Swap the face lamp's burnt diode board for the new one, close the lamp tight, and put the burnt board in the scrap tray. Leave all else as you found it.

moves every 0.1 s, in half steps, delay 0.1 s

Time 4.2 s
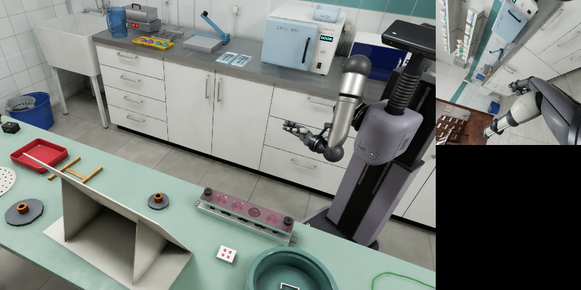C537 R575652488406483530523535591080t513490603i518589604m503589605r489590602e623591487

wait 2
Ri501500500r500491501
Rm501500500r500464495
Ri502500500m502500500r502447473
Rr502457456
Rr502481464
Rr501496482
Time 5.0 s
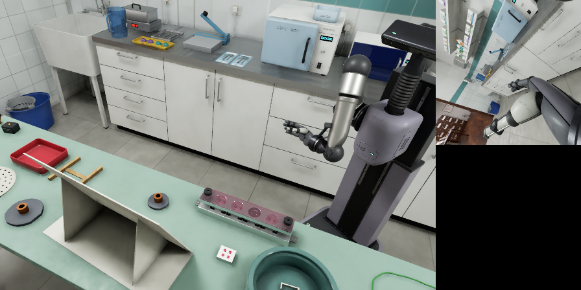C537 R575652488406483530523535591080t513490603i520589604m505589605r491534569e623591487

Rr500499494
Rr500500495
R501494499
R501482499e500482500
R501464499e500464500
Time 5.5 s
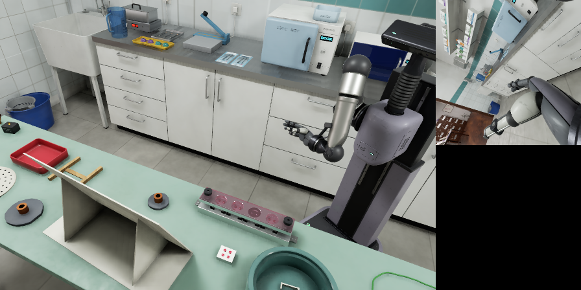C537 R575651488406483530523535591080t513489603i520589604m505589605r491533556e623590487

R501444501e501448501
R501432501e504438507
R501432501e503438506
R501434499e501438504
R501438499e500440500
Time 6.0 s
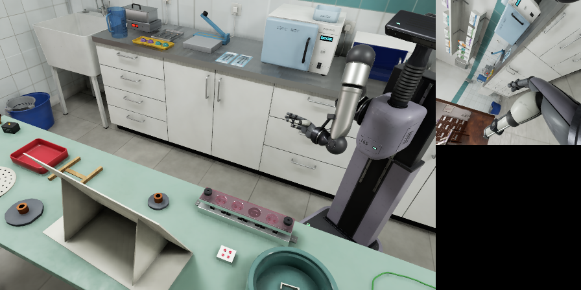C537 R575640488406483530523535591080t513489603i520589604m505589605r491534556e623579488

R501442499e499442499
R501448499e499446496
R501460499e495454488
hold
hold
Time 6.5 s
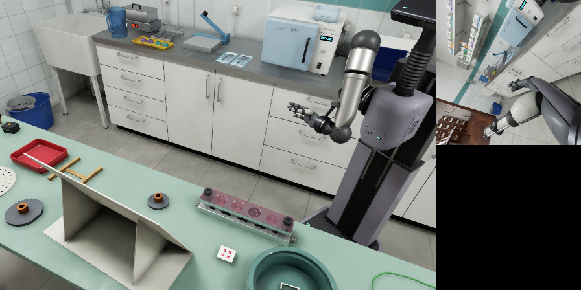C537 R575630488406483530523535591080t513489603i520589604m505589605r491534556e623569487

R500496500
hold
hold
hold
B501499502
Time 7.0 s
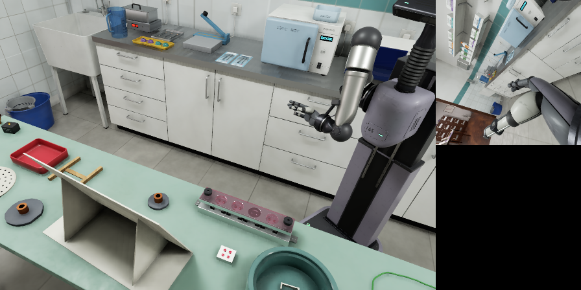C537 R575629488406483530523535591080t513489603i520589604m505589605r491534556e623568487

B506495509
B514488523
B523480538
B531473552
B538468562
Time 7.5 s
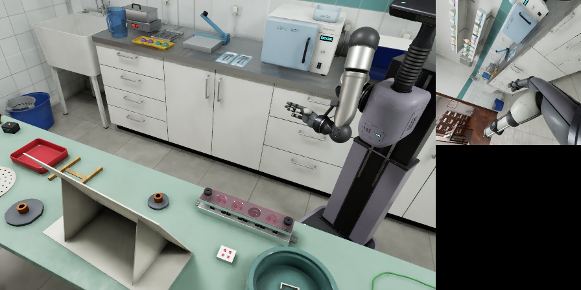C537 R566629479404483521514535593080t513489603i520589604m505589605r491534556e613568482

B543464571
B547462576
B548461579
B548462577
B545464573
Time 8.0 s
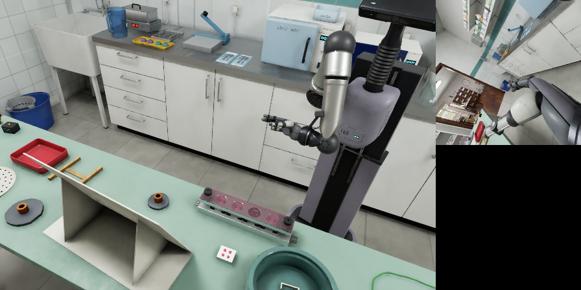C537 R544629449402483495489535593080t513489603i520589604m505589605r491534556e589568465

B540468565
B533473555
B525479542
B516485528
B507493513
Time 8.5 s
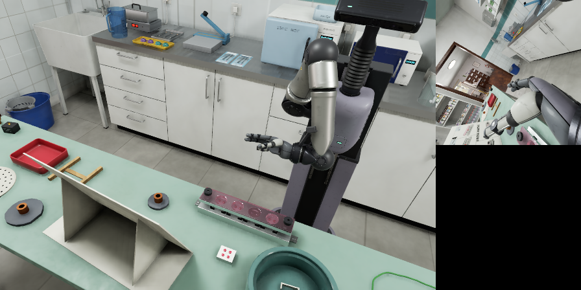C537 R534630427404483478473535590080t513489603i520589604m505589605r491534556e576568450

hold
hold
hold
hold
R503502494508494500500t500503501i500495501m500497500
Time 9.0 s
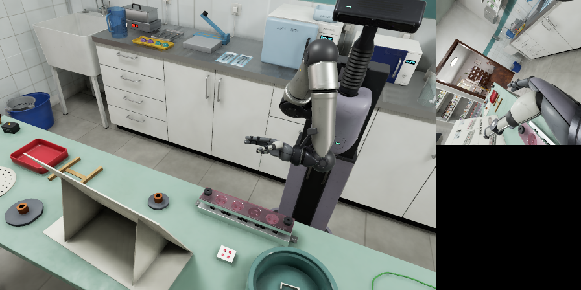C537 R535629426404483477472535589080t513489603i520589604m505589605r491534556e575568450

R510502488518486499500t500511501i500486501m500488500
R521502478533472500500t500512501i500486501m500488500
R527502467545462499500t500513500i500489500m500488500
R531504460555454498500t500511500i500491500m500488500
R533504456561448498500t500505500i500496500m500495500
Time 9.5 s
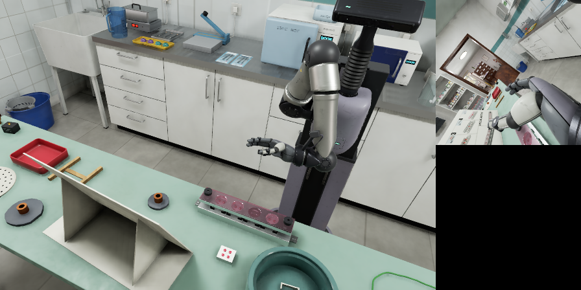C537 R537630421409489461459519589057t513504605i520573606m505575605r491534556e577568449

R534504455564446498500t500506500i500496500m500495500
R533504453567446498500t500507500
R534504452567446498500t501523497i499490499m500490498r500500498
R533504450567446498500t500506499i500496499m500496499r500500499
R534504449565444497500t500495500i500502500m500501500r500500501
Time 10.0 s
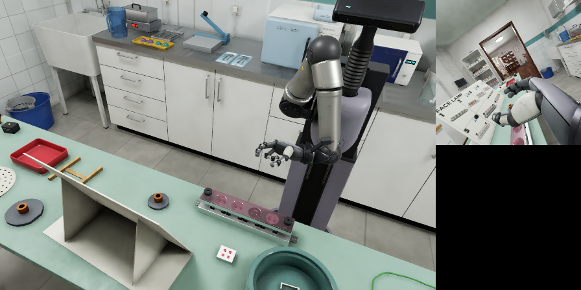C537 R545632410432519430427481566028t513522603i519562605m505564604r491534554e577565454

R533504447565444497500r500500501e443480545
R533502447565444497500e415488544
R533504447567444498500e383502538
R532504446567444498500e378512539
R532502443565444500500e380524535
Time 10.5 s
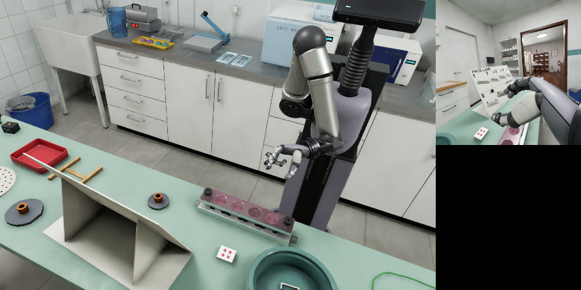C537 R551634400458551425410464526043t513512604i520567605m505568605r491534555e561564462

R530502442564444498500e401524535
R533504442564444498500e425520528
R533516442564444498500
R533532445562446499500
R527552456548458499500
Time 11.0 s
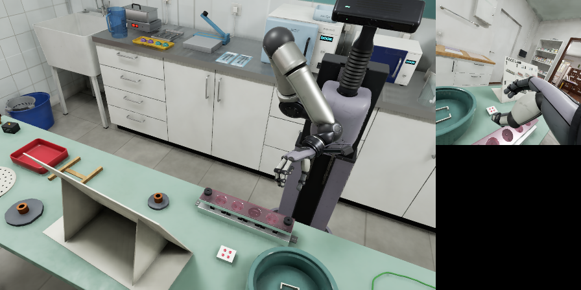C537 R558637389485582445409466475043t513511604i520568605m505568605r491534555e547568467

R518564470533472500500
R510552485517486498500
hold
hold
R501502501
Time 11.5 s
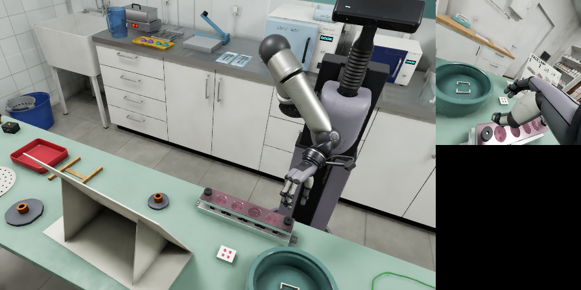C537 R561647385493591459414474455043t513511604i520568605m505568605r491534555e546571462

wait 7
R503498500
hold
R504498499
hold
hold
hold
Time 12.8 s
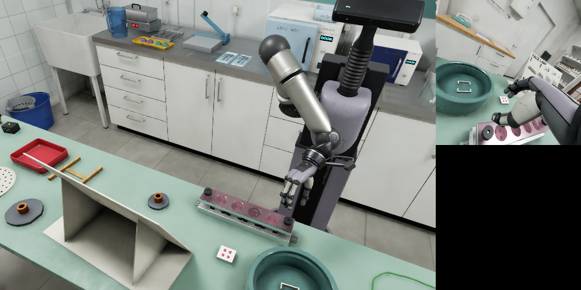C537 R561647385493591459414474455043t513511604i520568605m505568605r491534555e546571461

hold
R500514503511500500500t500504500i500499500m500499500
R501530504524500497500t500510499i500496500m500496500r500500499
R500554506541500494500t500501500i500498500m500498500r500501500
R500570508553500492500r500500501
R500580508555500492500r500500501
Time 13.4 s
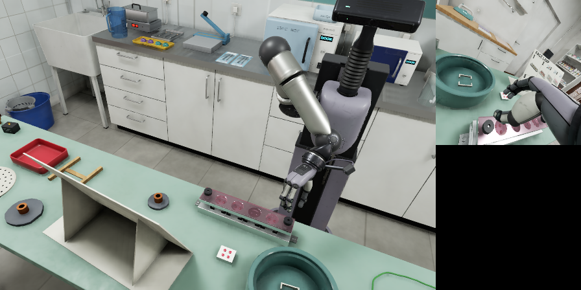C537 R561652386495596472414482452036t513516604i520565605m505565605r491534555e546573458

R500582508551500493500
R500574506536500494500
R501562504521500497500
R501540501
R501520501
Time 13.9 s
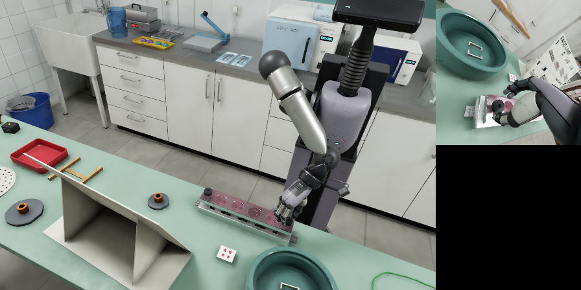C537 R561667388500600500413500450039t513513604i520565605m505565605r491534556e545579449

R501506501
hold
hold
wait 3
R501498501500498500500t500509500i500491500m500492500
R501498501500496500500t500512500i500488500m500488500
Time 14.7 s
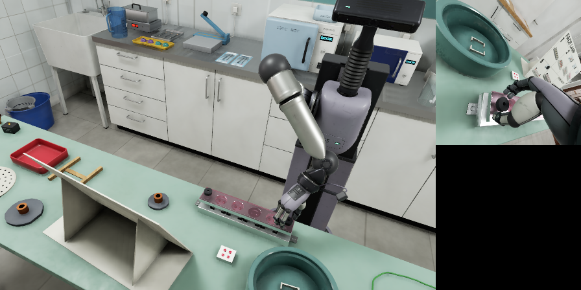C537 R561669388500600500413500450039t513513604i520565605m505565605r491534556e545580449

R501500501500492500500t500512500i500487500m500488500
R501500501500490500500t500504500i500494500m500495500
R500500500500486500500t500501499i500498499m501500500
R501500499500480500500t501513497i499493498m500495498r500500498
R503500500500458500500t502524492i498488496m499490496
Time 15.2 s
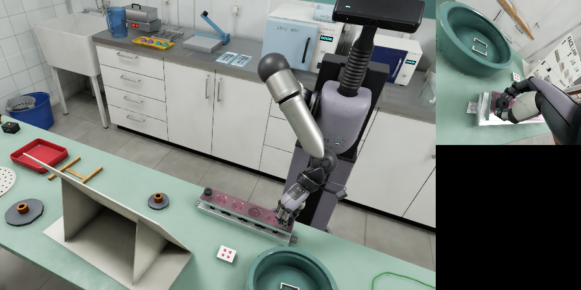C537 R561669388500600500417500445021t513520605i520554606m506555605r491534556e544579450

R503500500500436500500t503532487i498484494m499487494r500500497
R501500501500416500500
R500500500500408500500t503531487i498483494m500487494r500500498
R500500500500406500500r500500498
R501500499500406500500r500500498
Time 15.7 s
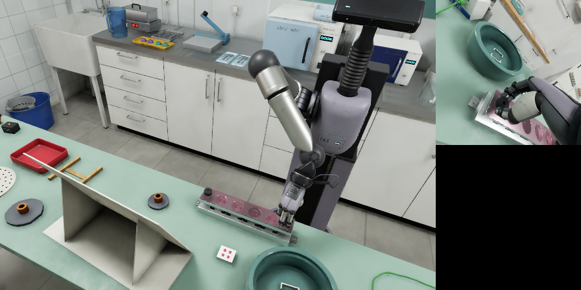C537 R561669388500600500451500413017t513523604i521553606m505553604r491534552e535580459

R503500500500404500500
R503502500500408500500r500500498
R501500499497434500500
R501500499497462500500
Ri496483493r500501498
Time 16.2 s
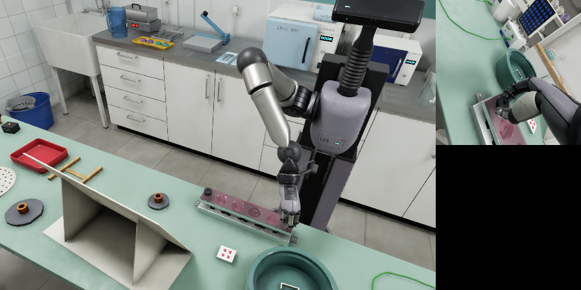C537 R561669388500600500507500400017t512523604i521553606m506553605r491534549e530581465

hold
hold
hold
R501500501501506501500t502516495i499491497m499493497
R503502500501518501500t500501500i501500500m500499500e493510498
R503502500501558501500t500498500i500501500m500501500e496514484
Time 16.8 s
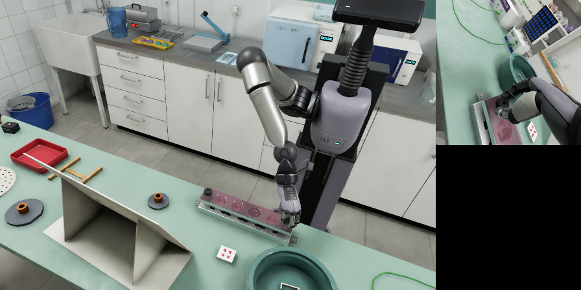C537 R561669388500600500510500400018t512523604i520554606m505553605r491535548e530581465

R503502500500600500500t500498500i499503500m500502500
R501500499500632500500t501497500i499504500m500503500
R503498497497648500500t501494500i500507500m500507500r500499502
R503496497497652503500t501495500m500507500r500499505
R503496497497652503500t500498500m500504500
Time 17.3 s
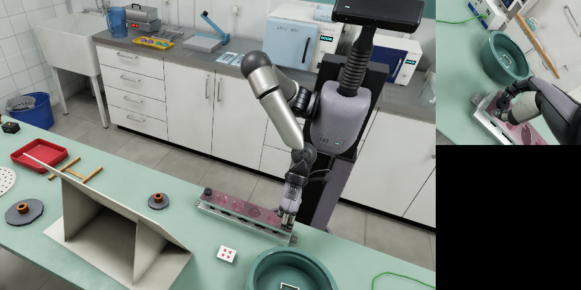C537 R561669388501600501441501419030t513517605i520560606m505560605r491534549e539581454

R503498500499652501500i500501500r500500505
R503498500500652500500t500501500
R503500503500652500500
R504500502501652501500r500500501
R503500503501652501500r500500501
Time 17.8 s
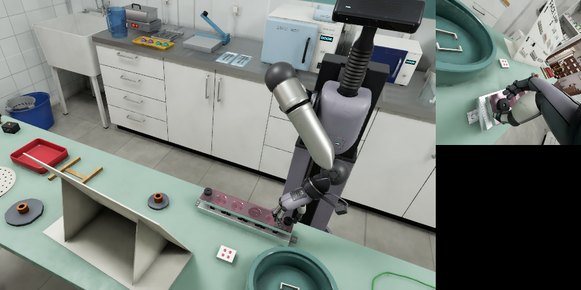C537 R561669388500600499401501510033t513516605i520563606m505562605r491534555e552586439

R503500503501652501500
R501498501500652500500
R501498501500652500500
R501498501500652500500
R500498503500650500500
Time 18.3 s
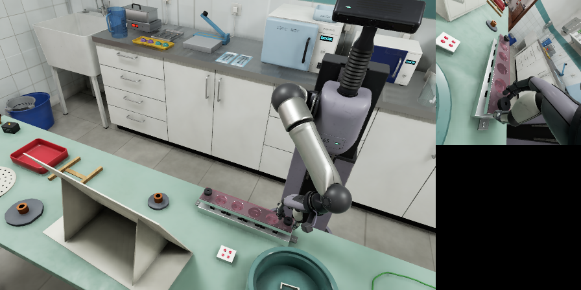C537 R561669388500600499460500592033t513517605i520563606m505562605r491534555e553596431

R503498503500650500500e439536513
R503498503500652500500e410540532
R503500503501652499500e388546553
R500500503501652499500e376550575
R500498503501652499500e381538592
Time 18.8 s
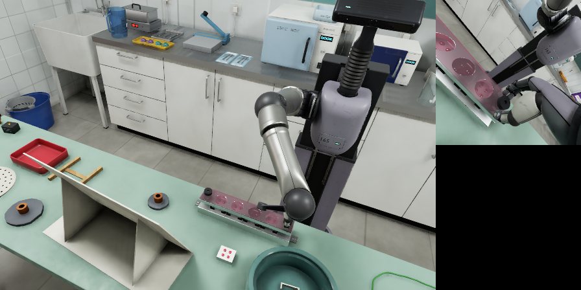C537 R561669388499600500558501581033t513517605i520563606m505562605r491534555e537604438

R501496501500654500500
R504496502499654499500i500499499
R506496500499654499500
R506496500499652499500
R506496500499652499500i500501500
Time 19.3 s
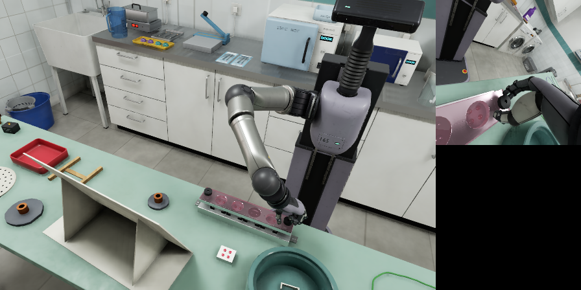C537 R561670388499600500599501490032t513517605i520561605m505562605r491534555e521603458

R507496499499652499500e532386558
R506496500497644497500
R501496501497606497500
R497496500496562498500
hold
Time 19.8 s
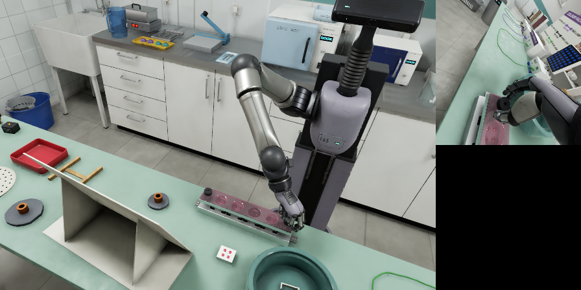C537 R562669388500600501551501414033t513517605i520562605m505562605r491534555e531581464

R497498500
hold
hold
hold
hold
hold
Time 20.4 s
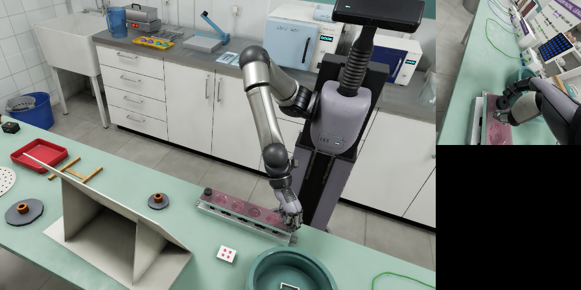C537 R561669388500600500546500411033t513517605i520562605m505562605r491534555e532580464

R503498500501494501500t500509500i500493500m500492500
R504498499501488501500t500512500i500489500m500488500
R504498499500482500500i500489500
R503500497500474500500t500504499i499501500m500500499
R503502497501440499500t501513496i499500499m500499498r500500498
R500500497501402501500t502520492i498496497m499495496e428616490
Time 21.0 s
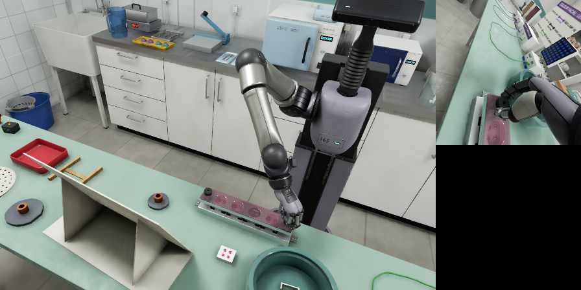C537 R561669388500600500555500416021t513521605i520555605m505555605r491534555e527586465

R499498496500370500500t501520493i499494498r500500497
R499498496499356499500t500522493i499492498m500492498e474616442
R502498496500350497500t498519494r500500498
R502498496500348497500r500500498
R504498496500348497500m500491497r500500498
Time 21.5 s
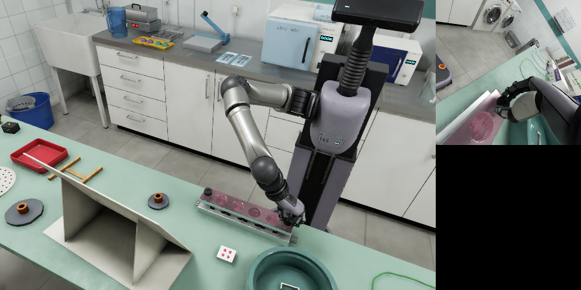C537 R561669388498600500599502489018t515524604i520556605m505555605r491534552e521606454

R506498497500348497500t497518494i499490497r500500498
R506498497501348499500
R504498499501348499500m499490496r500501498
R504498499503346500500
R506498500503346500500e577488448
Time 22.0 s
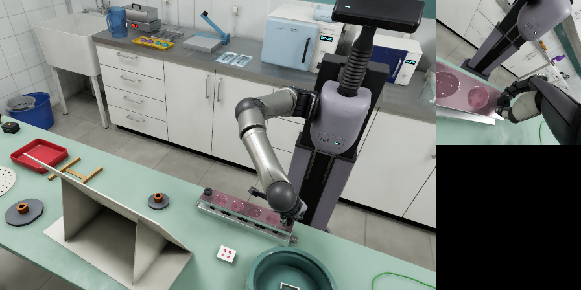C537 R561669388500600499560500580018t514525604i520555605m505556605r491534549e536611436

R506498500501346501500r500501499e574462462
R506498500501348501500e570436478
R506498500501348501500e564418495
R504498502501348501500
R503498503501346501500
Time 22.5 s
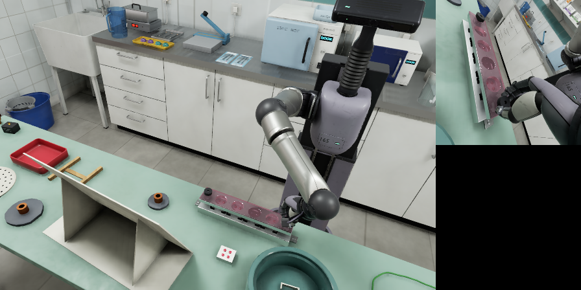C537 R561669388500600500462500593018t513525604i520555605m505556605r491536548e548600432

R501498504501346501500e497438535
R500498503500346500500
R500498503500348500500
R500498503500348500500
R500498503500348500500
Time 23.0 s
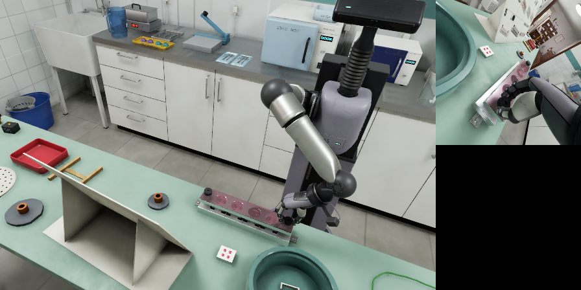C537 R561669388500600500401500514018t513524604i520554605m505555605r491536548e544590440

R499498501500348500500
R499498501500348500500
R499498501499348501500t499520493i499494498m500492497r500501499
R500498500499348501500
R500498500499352501500
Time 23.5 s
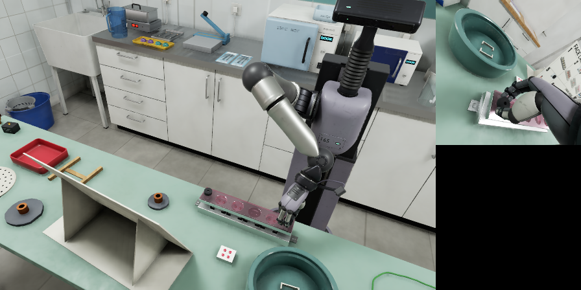C537 R561669388500600501437501422018t513523605i520553604m505554605r491536547e529588457

R500498500500358500500e449514575
R499498499497392500500e474500551
R497496497496436498500
hold
R499498496499492499500
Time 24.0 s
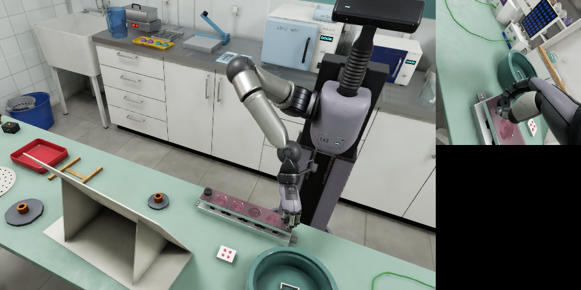C537 R562669388499600500509500400018t512524604i520554604m505555605r491537547e523589467

hold
hold
hold
R501500499500500500500
hold
hold
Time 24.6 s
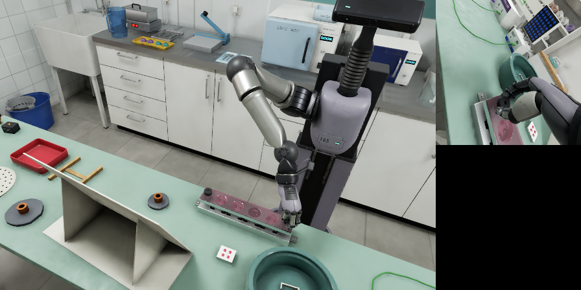C537 R562669388500600500512500401018t512524604i520554604m505555605r491537547e523589467

hold
R501500499500500500500
Rt500519494i498492498m500491496
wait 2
R500498497500506500500t500516495i499494498m500492497
R500498497500520500500t500506498i500498499m500497499
R500498497501558501500t500499500i500501500m500501500e511500476
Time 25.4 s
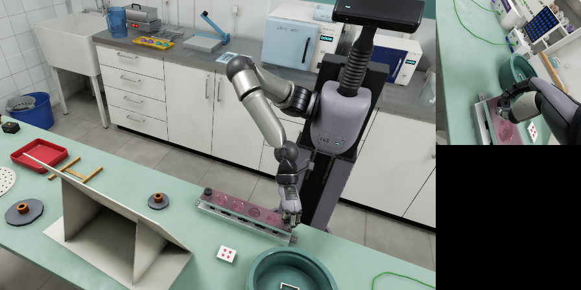C537 R562669388500600500510500401018t512523604i520554605m505555605r491537547e523589467

R502498496501600501500t500498500i500502500m500502500
R502498496500632500500t500498500i500503500m500503500
R502498496499648501500t500497500i500504500m500504500
R503498497497652503500t501495500i500506500m500504500r500498503
R503498497497654503500t501495500i500504501r500499504
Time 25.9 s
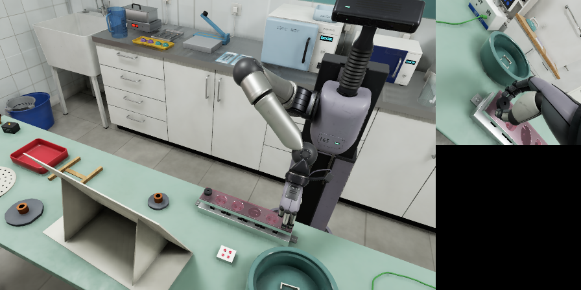C537 R561669388501600501442502419027t511519605i520558605m505560605r491537547e533586454

R503498500499652501500t502497500r500499504
R503498500499652501500t501500500r500499505
R503498503501652501500t500501500r500499504
R503498503501652501500r500499504
R503500503501652501500
